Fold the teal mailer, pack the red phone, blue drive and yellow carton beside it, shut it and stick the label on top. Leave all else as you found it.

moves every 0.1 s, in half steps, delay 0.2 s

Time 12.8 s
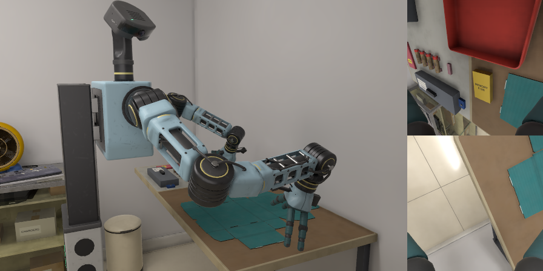C509 R555603472466593517499482598112t519405612i519594613m481594613r481406613e503554428 L521606642476581554533559426111t519594613i519405613m481405613r481593614e465528625

R507544642467468485500e571488615
R515526623464466475500e567474614
R527512600460464467500e560462609
R539496579460466463500e552454602
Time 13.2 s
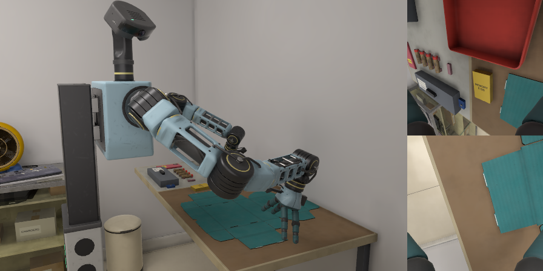C509 R556614497467594496483498599112t519405612i519594613m481594613r481406613e515556446 L521606642476581554533559426111t519594613i519405613m481405613r481593614e465528625

R550484557459468459500e544448595
R558470541460470457500e536444586
R562460530462474457500e527444577
R563454519466478459500e520448566
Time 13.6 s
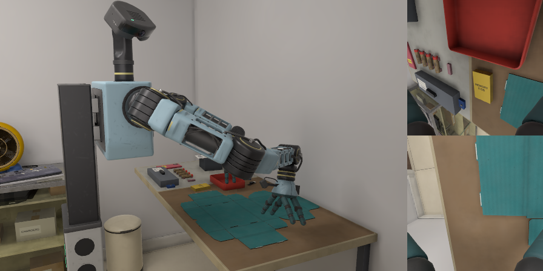C509 R563614509489594469467526591112t519405612i519594613m481594613r481406613e524549463 L521606642476581554533559426111t519594613i519405613m481405613r481593614e465528625

R559454512471482462500e515454556
R551456507477484469500e511460542
R539464505483488475500
R525474502489492483500
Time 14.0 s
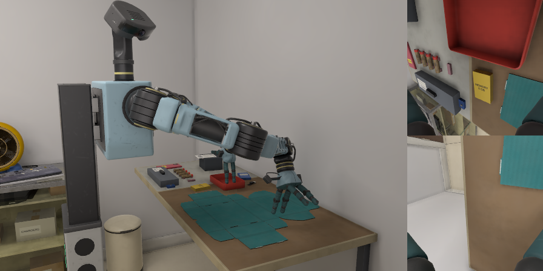C509 R574607512514586451465551579112t519405612i519594613m481594613r481406613e528541474 L520606642476581554533559426111t519594613i519405613m481405613r481593614e465528625

R513484500
hold
hold
hold
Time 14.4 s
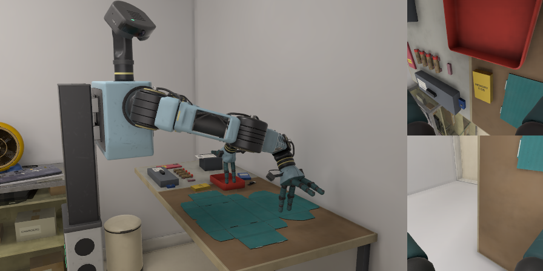C509 R579603512524581446467559574112t519405612i519594613m481594613r481406613e529537478 L520606642476581554533559426111t519594613i519405613m481405613r481593614e465528625

hold
hold
hold
R494498498
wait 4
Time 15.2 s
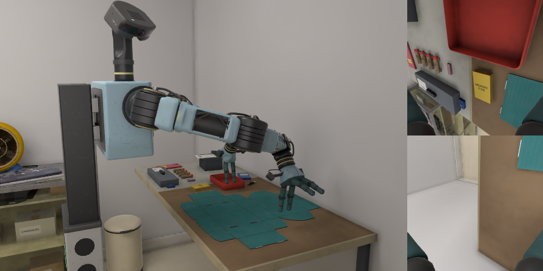C509 R579603512524581446467559574112t519405612i519594613m481594613r481406613e529537477 L520606642476581554533559426111t519594613i519405613m481405613r481593614e465528625

R496526499 L498532499
R496552499 L499564497
R494576498500502500500 L497580497
R497580497 L499570497
R497570497 L498546499
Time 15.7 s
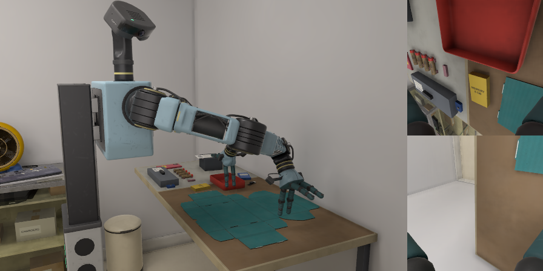C509 R579607512524581446467559574112t519405612i519594613m481594613r481406613e529538478 L521612642476581553533559426111t519594613i519405613m481405613r481593614e466531623

R497554497501500498500
R496532499
hold
hold
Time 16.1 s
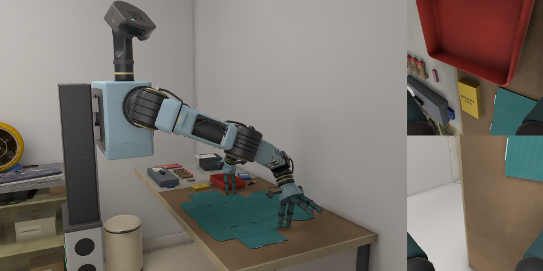C509 R579619512523581446467559574112t519405612i519594613m481594613r481406613e526544483 L521620642476581553533559426111t519594613i519405613m481405613r481593614e467537620

Lr500502498
hold
hold
R493500508 L501500490r500503498
R491500514 L504500482
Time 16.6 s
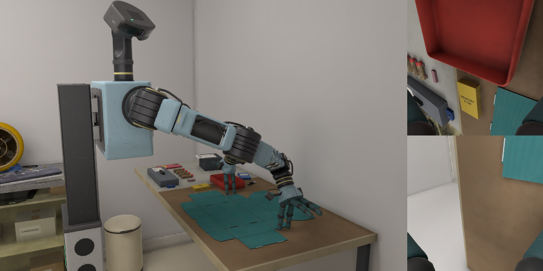C509 R578620512524581447467558574112t519405612i519594613m481594613r481406613e526545483 L521620642476581553534558426111t519594613i519405613m481405613r481593614e467537620

R491500514i500501499m500501499 L504500482
R493502508500500500500 L501502490500500500500r500502498
R498508499511500506500i500503497m500503497 L498508499491502497500t500502498
R500516494522500510500i500504496 L496514505478502490500r500504495
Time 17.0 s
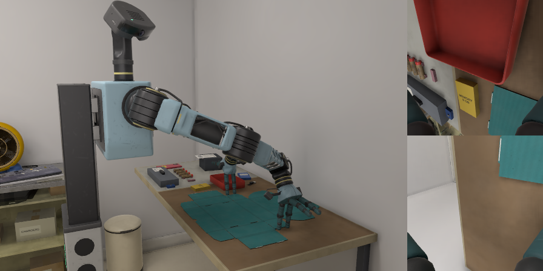C509 R578620514524581447467558574112t519405612i519592615m481593615r481406613e526545484 L521620641476581553534558426111t519593614i519405613m481405613r481593614e468537619

R502522488531500515500i500505495m500505495 L492522510469502485500t500503497r500505495
R502524488537500517500i500506494m500505494e509498448 L492524510463500483500t500503496r500505494
R501524490537500517500i500506493m500506494 L493524508462500483500t500504496
R503520492537500517500i500507493m500506493 L494520504463500483500t500504496r500506494
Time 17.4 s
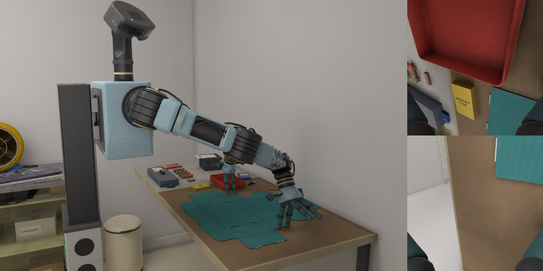C509 R578622513520587455465550580112t519405612i519591616m481591616r481406613e526545480 L521622642480587546535550421111t519592615i519405613m481405613r481593615e465537622

R499512497533500514500i500508492m500507493 L496512501467500485500t500506495r500507493
R497500503530500512500m500508492 L499500496473500487500t500506495r500506494
R493488508522500510500i500510490 L502488488479500488500t500505495r500506494
R490476516516500508500i500511489m500510491 L506476481484502490500t500506494r500506493
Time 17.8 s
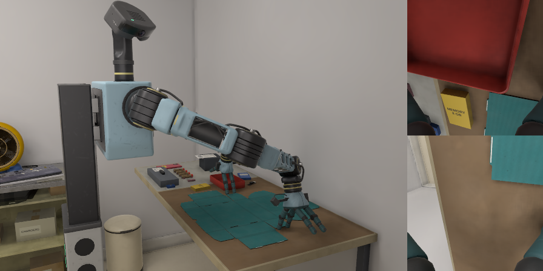C509 R579626511512595473462530587112t519405612i519590616m481590616r481406613e527545471 L520626643487595527539530413111t519593614i519405613m481405613r481593614e459537629

R487468525513500505500i500512487m500510490 L511468474487502494500
R481462536511500504500i500513486m500511489 L514464465489502494500t500508491r500508491
R479462543i500514484m500512487 L519464456t500509490r500509490
R474466552i500515483m500514485 L522468448t500510489r500510489
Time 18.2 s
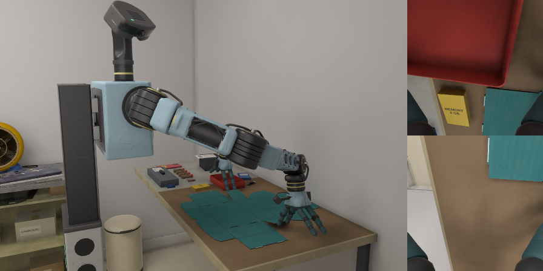C509 R578623512508598482461519590112t519405612i519589618m481590617r481406613e527544467 L521623642492598517540519410111t519591616i519405613m481405613r481591616e455536632

R472476558498498499500i500516482m500514485 L526476443501500503500t500509489r500510489
R472484558491500497500i500511486m500506493 L526484443509500505500t500507491r500509489
R476488553487500494500i500505493m500497503 L523490445513500506500t500505493r500508490
R474490550487500494500i500504494m500496504 L523492445514500507500t500503495r500503495
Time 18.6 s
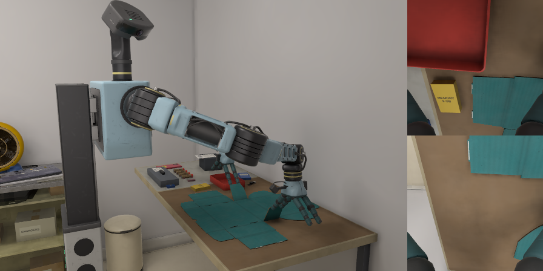C509 R575616519505599489460513591112t519405612i519600607m481600607r481406613e528542467 L523616635495599511541512409111t519595612i519405613m481405613r481594613e455533633

R476496551487500494500i500503495m500496504 L523498446514500509500t500502496r500502496
R475502549487500494500i500502496m500498502 L522504448514500509500t500502496r500501497
R477504549487500494500i500501497 L519510450516500510500t500501496r500502496
R478508547486500493500i500500498 L517514455518500510500r500502495
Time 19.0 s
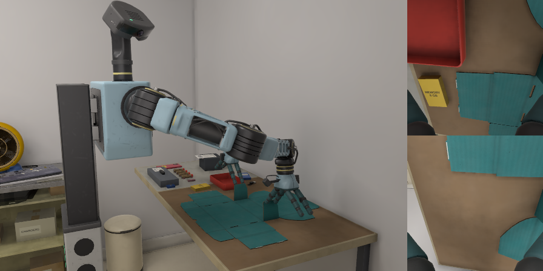C509 R571614528506599485460516590112t519405612i519600607m481595612r481406613e528542473 L528613626495599514540515410111t518597611i519405613m481405613r481597610e460532630

R478510545484500492500i500499499 L517516457520500511500r500501496
R479514542482500490500i500498500 L512522464523500512500t501503495
R481518538480500489500i500497500 L508530469527500513500
R483524532479500488500 L506532477529500514500t501507492
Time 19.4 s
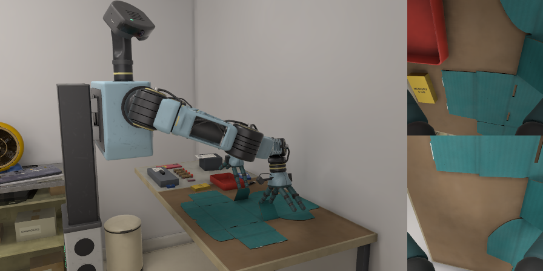C509 R568615535509597478461523589112t519405612i519599608m481594613r481406613e527543483 L532614618492598519540520410111t518593614i519405613m481405613r481594614e466533623

R488526523480500491500 L503534484527500513500t501509490r500508490
R494530513480500491500 L501534492523500512500t501509490r500508490
R497530503482500492500m500502498 L500534494520502509500t501507491r500506491
R494522504 L501526490514502507500t500505493r500502497
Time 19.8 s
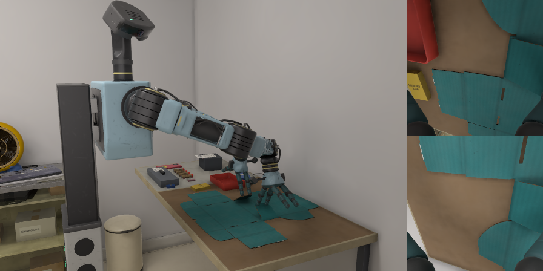C509 R565617542513595471462532587112t519405612i519596611m481593615r481406613e523544494 L534617612487595528539531413111t518593614i519405613m481405613r481593614e472536613

R494510500493498496500i500511490m500501499 L496516492t500509489r500502498
Ri500515488 L495508496t500510486
Ri500517486 Lt500510487r500498502
Ri500516485 Lt499509487
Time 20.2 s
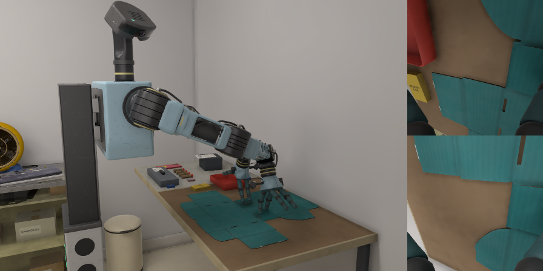C509 R565622543516592463463540584112t519405612i519583620m481594613r481406613e520546500 L534622612484592536537539416111t519590617i519405613m481405613r481596611e475539606

Ri500512488 Lt499508488
Ri500502497 Lt499509487r500498501
Ri500496504 Lt499508489
R499498496i500495505 L495500496t499508489r500497502
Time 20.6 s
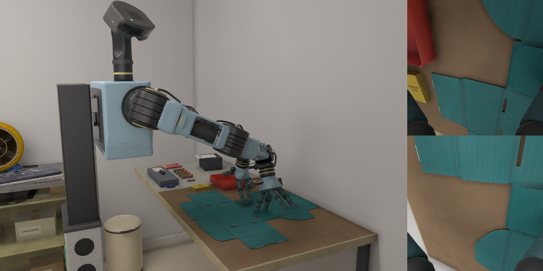C509 R565622543517591463463541583112t519405612i519599607m481595613r481406613e520546501 L534622612484592536538539416111t519592615i519405613m481405613r481596612e475539606

R504482489504500501500 L492482506502500501500t499508489
R508464477506500502500e529480457 L485462520498500499500t499510487
R515450461508502503500 L476446538496500499500t499511486r500503497
R521446444506502502500 L469442553494500498500t500512485
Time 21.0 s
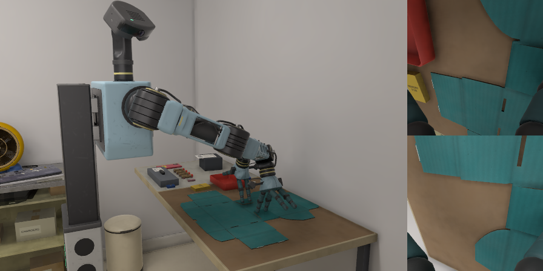C509 R565621542516592463463540584112t519405612i519595613m481595612r481406613e520546499 L534622612484592535538539416111t519589618i519405613m481405613r481591616e474539606

R527456427 L462452569498500499500t500511487
R535464415498500499500 L458464581503500503500t501503496r500504497
R539468412487500495500 L458468585512500508500t501501498
R532464414478500490500 L454464579521500512500t501501498
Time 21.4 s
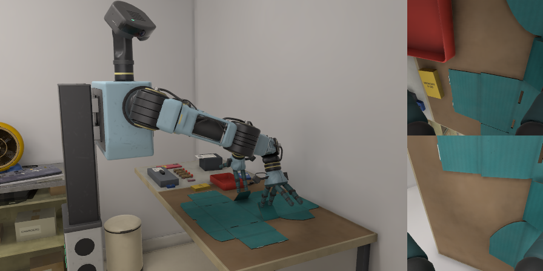C509 R568613535515593467463537585112t519405612i519593614m481595612r481406613e526541487 L531613620486593533538536415111t518594614i519405613m481405613r481590616e469533619

R499464411472500488500 L432464557527500513500e471464535
R460464406474500489500 L403464530526500511500t500503498
R420474407480500491500e505484411 L376474498520500509500
R392482413487502494500 L364482472513500506500
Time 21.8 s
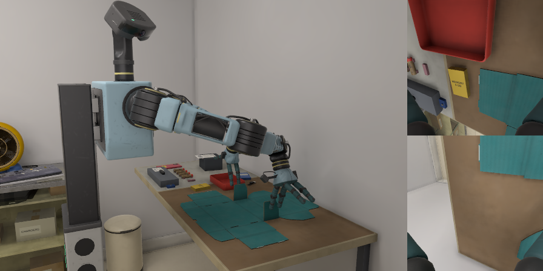C509 R573608520519589459464546581112t519405612i519593614m481595612r481406613e529539477 L523608633482589542536546419111t519591615i519405613m481405613r481594613e464528626

R375492419491502497500 L359490456509498505500
R370496424492502499500 L359496450506498506500
R368500428492502499500e487498434 L360498446504498506500
R370502430e492480449 L363500445504498506500
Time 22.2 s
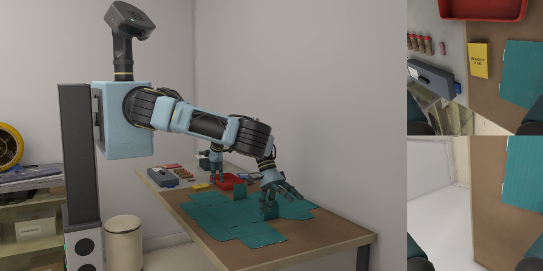C509 R559604506523584451466554577112t519405612i519593614m481595612r481406613e529537461 L503604632479584550534555423111t519595613i519405613m481405613r481594613e454523636

R377506435494502500500e495478460 L370506447505498504500
R389514441494502500500e498482476 L383514454
R419528458e500492494 L414530466
R451540475e502502507 L450540481
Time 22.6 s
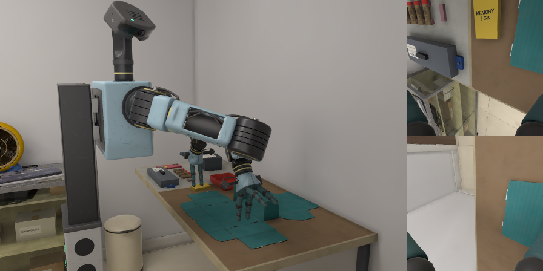C509 R538604495525582448467557575112t519405612i519593614m481595612r481406613e527535451 L480604623477582553533558425111t519595613i519405613m481405613r481594613e445522641

R479534488 L478534490
L493520496501500503500
hold
hold
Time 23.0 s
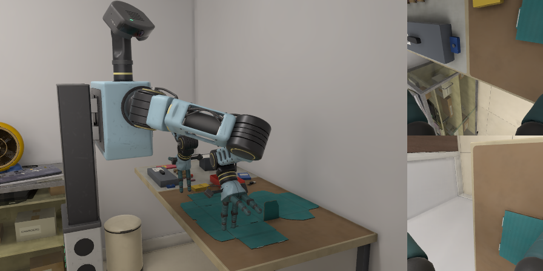C509 R527609490524581446468559574112t519405612i519593614m481595612r481406613e527534450 L470609620477581554533559426111t519595613i519405613m481405613r481594613e443525642

hold
hold
R504524499500498500500 L497524497498498499500
R509548499500496500500 L496546494
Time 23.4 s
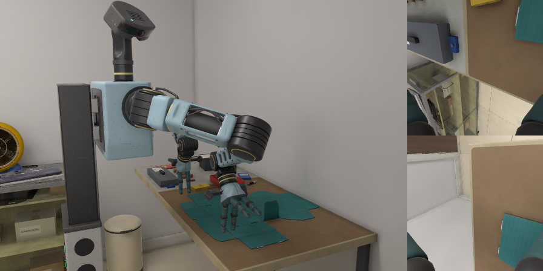C509 R527610489524581446468559574112t519405612i519593614m481595612r481406613e527535450 L469610619476581554533559426111t519595613i519405613m481405613r481594613e443526642

R509558499 L496556492500498500500
R504550501 L498550493500498500500
R497530508 L502532488
R491516514 L504516482
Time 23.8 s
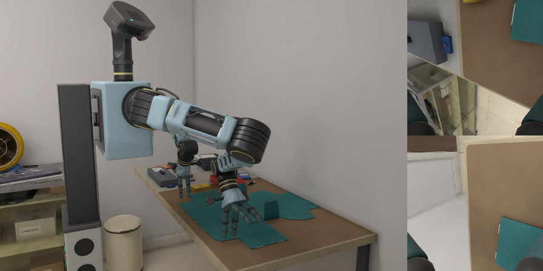C509 R528616489524581446467559574112t519405612i519593614m481595612r481406613e526537452 L469616619475581554533559427111t519595613i519405613m481405613r481594613e445529640

R491504514 L503504484
R493504508502500501500 L501502490498500499500r500501499
R498510499511500506500i500503498 L498508499489500494500
R503516492521500512500i500504496 L496516507478502490500t500503496r500504496
